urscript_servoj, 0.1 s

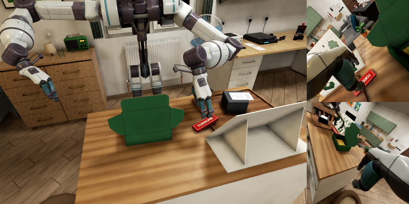R joints 31 98 -41 108 132 -36 -57, 520 -504 198, 10 13 -99, 71 69 16, 24, tips 21 27 153, 22 89 154, 8 55 93. L joints 54 46 -53 113 31 -88 51, 669 218 124, -4 13 -99, -100 -5 3, 68, tips 21 -14 153, 29 -102 155, 6 -103 154. Torso joints 563. Base. Camera 1293 -69 640, -81 7 -57, 13 99 -5
servoj([0.5425, 1.7063, -0.7220, 1.8825, 2.3079, -0.6317, -0.9893]) # right
rq_move(204) # right
set_thumb([0.021, 0.027, 0.153]) # right
set_index([0.022, 0.089, 0.154]) # right
set_middle([0.008, 0.055, 0.093]) # right
servoj([0.9486, 0.8011, -0.9195, 1.9638, 0.5436, -1.5302, 0.8868]) # left
rq_move(109) # left
set_thumb([0.021, -0.014, 0.153]) # left
set_index([0.029, -0.102, 0.155]) # left
set_middle([0.006, -0.103, 0.154]) # left
set_torso([0.563])
set_base([0.000, 0.000, 0.0000])

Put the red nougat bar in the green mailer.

servoj([0.5430, 1.7063, -0.7225, 1.8823, 2.3095, -0.6315, -0.9906]) # right
set_middle([0.008, 0.054, 0.094]) # right
servoj([0.9337, 0.7641, -0.9334, 1.9385, 0.4576, -1.6130, 0.9943]) # left
set_index([0.029, -0.103, 0.155]) # left
set_middle([0.006, -0.103, 0.155]) # left
set_base([0.000, 0.000, 0.0001])
